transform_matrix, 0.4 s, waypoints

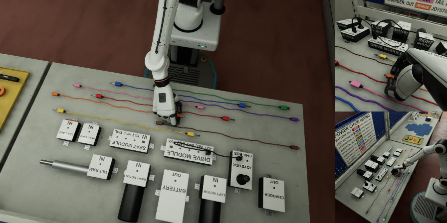R 607 49 854, 0 42 -91, 100 1 1, 4, tips 25 49 153, 25 86 155, 9 61 104, -14 58 93, -30 56 84. Base. Camera 968 47 1790, -37 -6 -93, -18 98 1
matrix: -0.012 1.000 0.001 0.607 0.907 0.011 0.421 0.049 0.421 0.006 -0.907 0.854; gripper: 0.004; thumb: 0.025 0.049 0.153; index: 0.025 0.086 0.155; middle: 0.009 0.061 0.104; ring: -0.014 0.058 0.093; little: -0.030 0.056 0.084
base: 0.000 0.000 0.000

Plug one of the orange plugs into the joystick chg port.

gripper: 0.002; thumb: 0.025 0.050 0.153; index: 0.026 0.083 0.155; middle: 0.009 0.062 0.102; ring: -0.014 0.058 0.091; little: -0.029 0.056 0.082
